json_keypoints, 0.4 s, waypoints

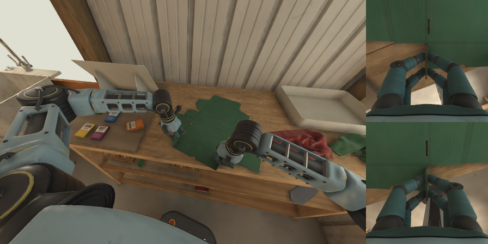R 402 -38 909, 15 8 -98, -16 -98 -10, 0, tips 18 -6 131, 19 7 131, -19 7 131, -19 -6 130. L 440 198 909, 12 -12 -98, -15 -98 10, 0, tips 19 6 131, 19 -8 130, -19 -7 132, -19 6 130. Base. Head 22 48. Camera 127 31 1397, 62 25 -74, 38 -93 0
{"right": {"points": [384.0, -47.1, 1027.4, 404.1, -27.7, 910.3, 400.9, -47.4, 908.2], "thumb": [18.4, -6.4, 130.7], "index": [18.6, 6.9, 130.5], "middle": [-18.6, 7.3, 131.0], "ring": [-18.6, -6.1, 130.4]}, "left": {"points": [424.9, 212.8, 1027.0, 438.2, 188.2, 909.8, 441.2, 207.9, 907.8], "thumb": [18.6, 5.7, 130.8], "index": [18.6, -7.7, 130.4], "middle": [-18.6, -7.3, 131.6], "ring": [-18.6, 5.9, 130.4]}, "base": [0.0, 0.0, 0.000], "head": [0.385, 0.837]}

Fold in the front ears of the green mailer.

{"right": {"points": [354.9, -96.5, 1027.0, 372.4, -74.6, 909.9, 371.9, -94.5, 907.8], "thumb": [18.4, 8.2, 123.2], "index": [18.6, -13.1, 118.7], "middle": [-18.6, -15.5, 117.8], "ring": [-18.6, 13.9, 118.7]}, "left": {"points": [362.9, 165.8, 1027.1, 379.1, 143.2, 909.9, 379.5, 163.1, 907.8], "thumb": [18.6, -9.3, 123.0], "index": [18.6, 12.0, 119.5], "middle": [-18.6, 17.6, 117.6], "ring": [-18.6, -14.9, 118.7]}, "head": [0.383, 0.837]}
